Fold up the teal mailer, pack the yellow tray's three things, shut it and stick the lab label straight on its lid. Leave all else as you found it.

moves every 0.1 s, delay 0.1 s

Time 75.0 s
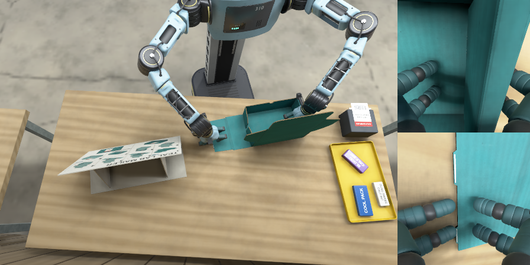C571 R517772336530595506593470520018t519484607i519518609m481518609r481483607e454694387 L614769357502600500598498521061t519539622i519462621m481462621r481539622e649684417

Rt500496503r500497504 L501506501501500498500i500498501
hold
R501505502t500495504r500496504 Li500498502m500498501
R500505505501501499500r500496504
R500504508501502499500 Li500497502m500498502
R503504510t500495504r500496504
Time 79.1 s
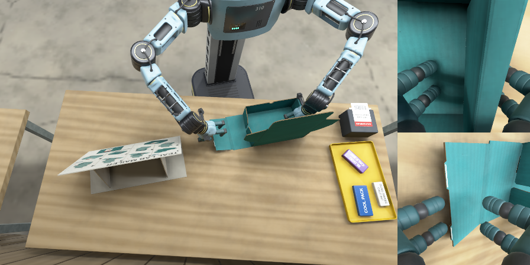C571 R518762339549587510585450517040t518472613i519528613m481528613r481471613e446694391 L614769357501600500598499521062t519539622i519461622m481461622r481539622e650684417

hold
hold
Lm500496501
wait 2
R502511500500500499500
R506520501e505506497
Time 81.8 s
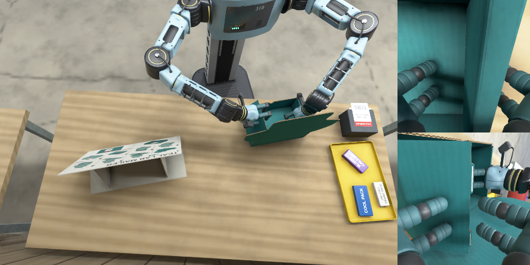C571 R566735348577562515561422512030t519476611i519523610m481522610r481477611e461691383 L614769357501600500598499521062t519539622i519461622m481461622r481539622e650683417

R511512502i500504500m500504500
Rt500497500 Lm500497501
R502504501t500497501r500497501
Rr500497501
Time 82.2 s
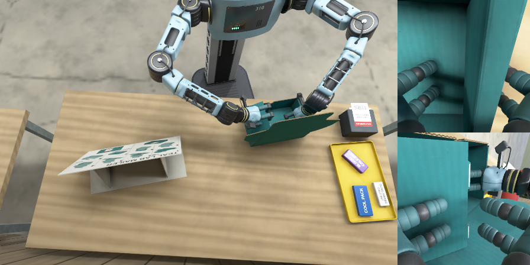C571 R570738349580557516556418511034t519475609i519525610m481525610r481476609e463696382 L614769357501600500598499521062t519539622i519461622m481461622r481539622e650684417

R500500500r500497501 L500500500500500500500
hold
Rr500497501
hold
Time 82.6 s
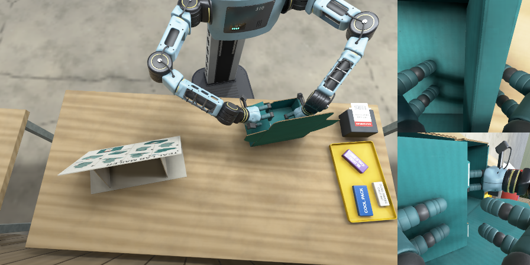C571 R570738348580557516556418510035t519474610i519526610m481525610r481475610e463696382 L614769357500600500598500521064t519539622i519459623m481459622r481539622e650684417

Rt500498501 Li500496501m500500501
Li500497500m500501500
R498504501499500503500 L500503502500500498500i500498500m500502499
R495510501498500508500 L501506503500500496500i500499500m500503499
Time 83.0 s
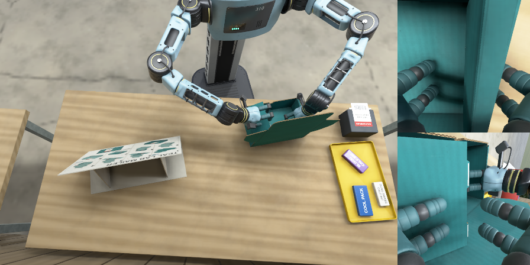C571 R570738348580557516556418511035t519474610i519526610m481525610r481474610e462696382 L614769357501600500598499521065t519539622i519458623m481459623r481539622e650683417

R489514500497500513500 L501507503
R484515499497500515500r500497501 L501507503i500501500
R479514497497500515500
R475512496497500513500t500497501i500501501m500502501r500496502 Li500501501m500502500
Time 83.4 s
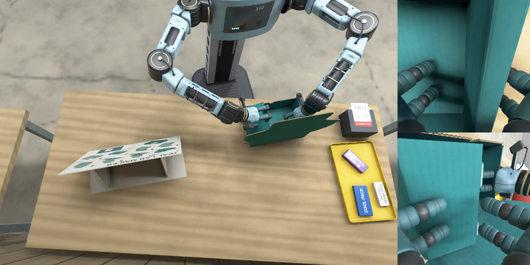C571 R566742348573567514566426513035t519474610i519526610m481525610r481474610e463693382 L614769357502600500598498521065t519539622i519458622m481460622r481539622e650683417

R474512495498500510500t500496503i500502502m500502502r500495503 Li500502501
R476513496t500495503e490498505 L502506503501500497500
R482511496t500498501r500498501e492500504 Li500502502
Rt500501500r500500499 Li500503502
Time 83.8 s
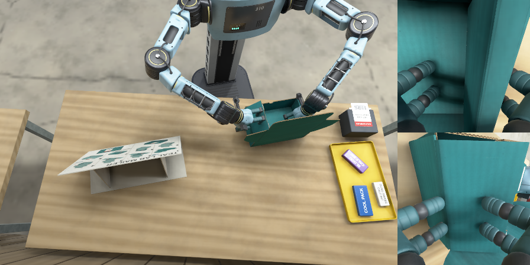C571 R558746347566574513573433514039t519471613i519527611m481527611r481472613e461691383 L614769357502600500598498521064t519539622i519459621m481461621r481539622e650683417

Rt500501499r500501499
R499501500 Li500504502
Lm500502501
Li500505502
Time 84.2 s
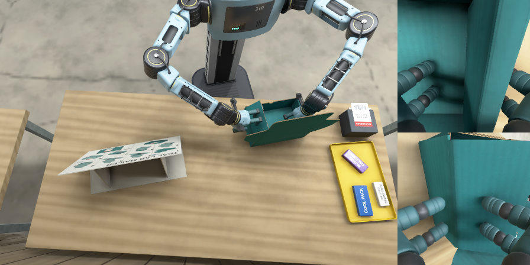C571 R556747346566574513573433514039t519472612i519527612m481527612r481472612e459691383 L614769357502600500598498521064t519539622i519459621m481461621r481539622e650683417

R501500501t500499501i500502502m500501501r500499501
R503506501499500505500 Li500506502
R507514502498500513500i500502502
R512521503496500520500
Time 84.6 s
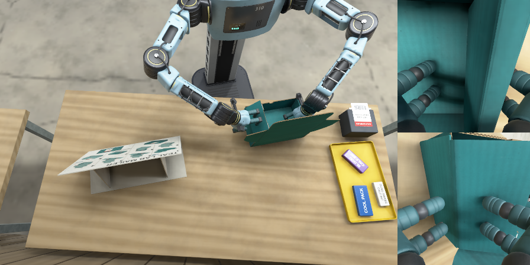C571 R556748346564576513574435515041t519471613i519529613m481528612r481472613e460691383 L614769357502600500598498522064t519539622i519459622m481461622r481539622e650683417

R518523504495500524500i500501501 L503507503
R517523504495500526500e548479487 Li500506501
R513521503495500527500
R507520501495501524500m500501501 Li500507501
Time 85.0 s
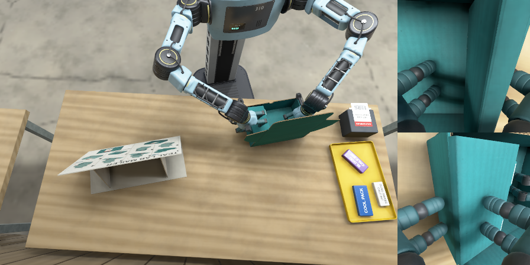C571 R559754347548587510586451517041t519471613i519529613m481528612r481471613e470687380 L614769357502600500598498522064t519539622i519459622m481461622r481539622e650683417

R503520500496501519500t500501499i500499499r500501499
R502520500497500514500t500504499i500494498m500494498r500506498
R501521501498500510500 Li500508501
R500521501498500508500i500496499
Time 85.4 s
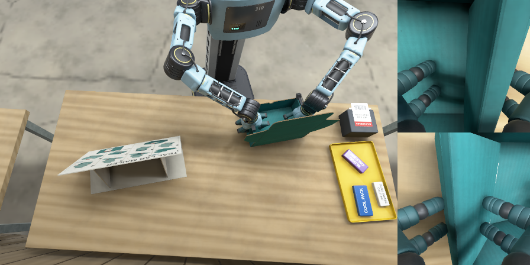C571 R560760347526596505595473518037t519473612i519527612m481526612r481473612e481683378 L614769357502600500598498522063t519539622i519460622m481461622r481539622e650683417

R500521501498500507500t500502499
R499520501498500507500t500502499i500498500r500503500 Li500508501
R499519501499500507500t500504497i500495496m500496497r500505497
R498519500499500506500t500504497i500494496m500495497r500506497 Lm500500501
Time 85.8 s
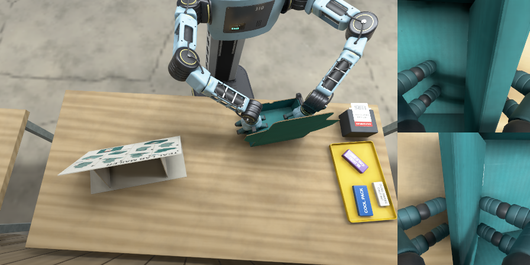C571 R559766347519598503596481519032t519475611i519524612m481523610r481476611e485684377 L614769357502600500598498522063t519539622i519460622m481462622r481539622e650683417

R498519500499500506500t500505496i500493494m500493496r500507495 Li500509501m500500501
R499519501t500506497i500493496m500492497r500509496e511507499 Lm500499500
R499519501t500506498i500494497m500493498e510506499
R500515501500500504500t500505498i500494497m500493497r500508496e510503500
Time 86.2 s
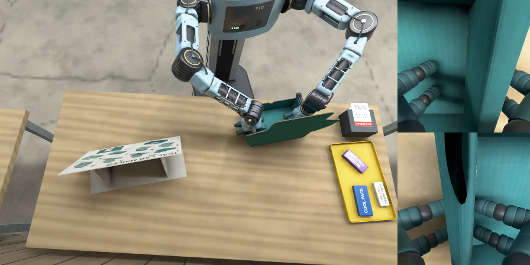C571 R558769346513599502597486519022t519480608i519518607m481518607r481480607e489685377 L614769357502600500598498522062t519539622i519461622m481461622r481539622e650683417

R500509501500500507500i500496498r500507497
R499505501499500508500t500504498i500496497m500494496r500508496 Li500506501
R499503501499500506500t500507497i500494497m500493496r500510495
R498502501500500502500t500507497i500494497m500492496r500510495 Li500505501
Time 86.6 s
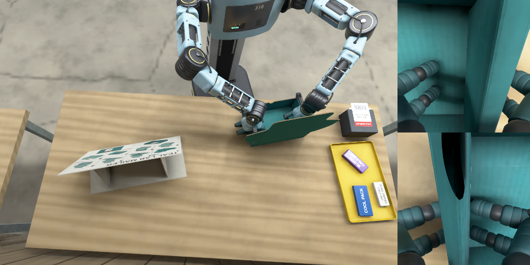C571 R557769346506600501598494519014t519483607i519513605m481513606r481484607e492684377 L614769357502600500598497521060t519539622i519463622m481462622r481539622e649683416

R498501501501499496500t500507497i500494498m500492496r500511494 Li500504502
R498501501502499492500i500494498m500492496r500511494
R498501501502500489500t500506496i500494497m500492495r500511493 Li500504502
R498500501502500490500i500494496m500492494 Li500504502
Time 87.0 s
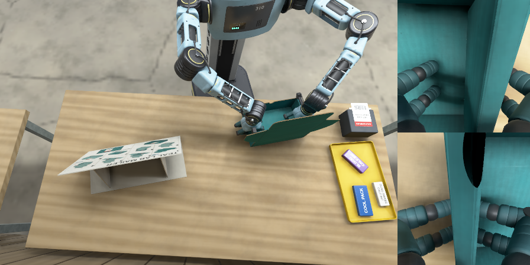C571 R557770346508600501598492519007t519487606i519510605m481510606r481487607e491684377 L614769357502600501598498521060t519539622i519463622m481461622r481539622e650683417

Rt500505497i500494495r500510493 Li500503502
R499499501500500501500i500493495m500491493
R499499501498500510500i500493494m500491492
R499498500497500515500i500492494m500490492r500509494 Li500502502
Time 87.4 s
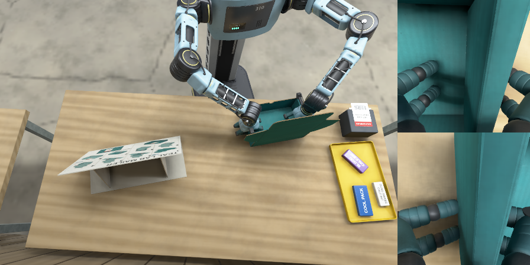C571 R556770346513599503597487519004t519489606i519510605m481509606r481489606e487685377 L614769357502600501598498521061t519539622i519462622m481461622r481539622e650683417

R499499500497500518500t500504497i500492493m500490491r500509493
R500500500497500515500i500491493r500510492
R500503500r500510492 Lm500500501
R500505501t500503498i500492494r500509493 Li500501502
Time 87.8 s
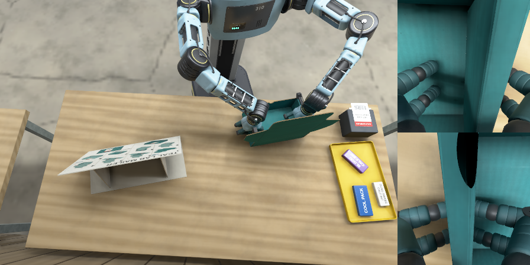C571 R556770346498600500598502519004t519489606i519509605m481509606r481490606e494684377 L614769357502600501598498521061t519539622i519462622m481461622r481539622e650683417

R500507501i500493494m500491492r500508493
R500509501t500501499i500497498m500496497r500504497
R500511501500500501500t500499500i500501500m500501500r500499500
R500512501t500498500i500502500m500502500r500498500e506504500 Li500501501
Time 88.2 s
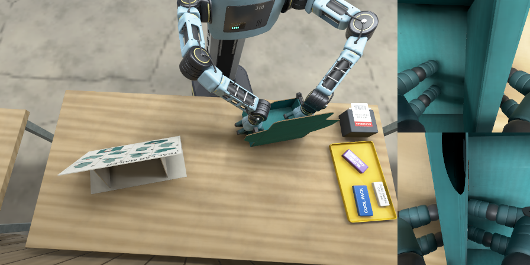C571 R556770346496600499598504518004t519489606i519510605m481510606r481489607e496684377 L614769357502600500598498521061t519539622i519462622m481461622r481539622e650683417

R500514501500500499500 Li500500501
hold
hold
R500510501501499500500
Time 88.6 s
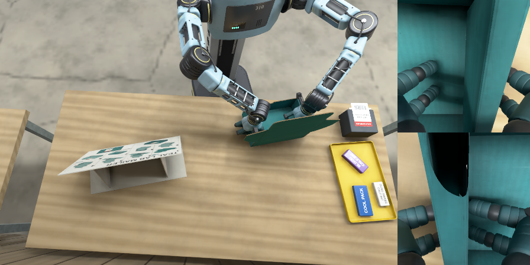C571 R556770346497600499598503518008t519487606i519511605m481512606r481487607e496684378 L614769357502600500598498521061t519539622i519462622m481460622r481539622e649683417

R500506501501499499500 Li500500502
R500505501
Rt500500499 Lm500501500
R500505500500500499500
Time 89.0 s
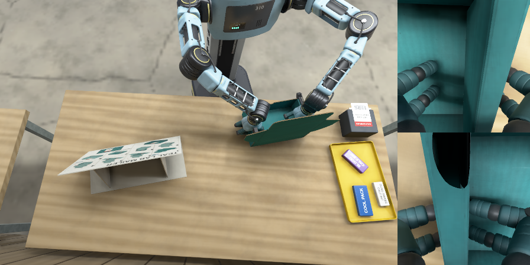C571 R556770346497600499598503519008t519487606i519511605m481512606r481487607e495684378 L614769357502600500598498521061t519539622i519462622m481460622r481539622e650684417

Rr500500499 Li500499502
hold
Lm500502501
R500505501t500498499i500502500m500502500r500498499
R500502501t500495501i500506502m500507502r500494501 L502505501
R500498501501500499500t500495502i500507503m500507502r500493502 L502501501500501498500
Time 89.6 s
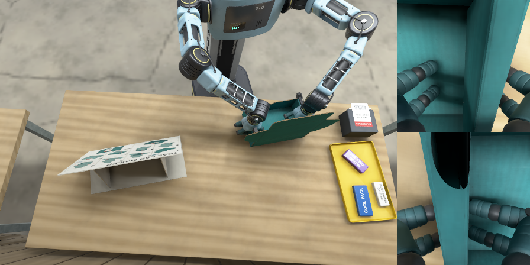C571 R556770346498600499598502519011t519485607i519512605m481512606r481486606e495684378 L614769357502600500598498521061t519539622i519462622m481460622r481539622e650683417

R500494501i500506503m500506502r500495502 L502498501
R500491501501500498500r500498502 L502495501500502498500i500499501m500503500
R500490501t500499501m500502501 L502494501
Ri500502501 L501495501500501498500m500500499
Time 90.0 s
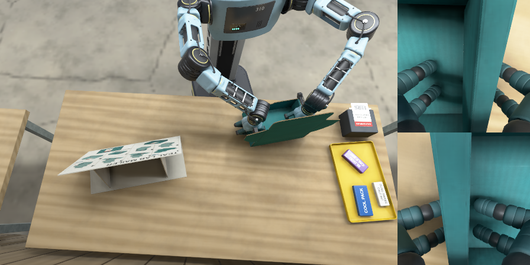C571 R556769346499600500598501519022t519481608i519519608m481519608r481480609e494683378 L615768357503600501598497519063t519539622i519460623m481462622r481539622e650683417

Ri500501501m500501501 L500496502i500501499
Lm500499500
Lm500499500
hold
hold
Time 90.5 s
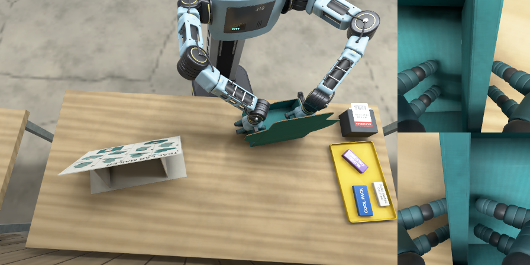C571 R556767346500600500598500519023t519480609i519520609m481520609r481480609e493682378 L615767357504600501598496519062t519539622i519461622m481462622r481539622e650682417

hold
hold
R498500502 L500499502
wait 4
R499499501
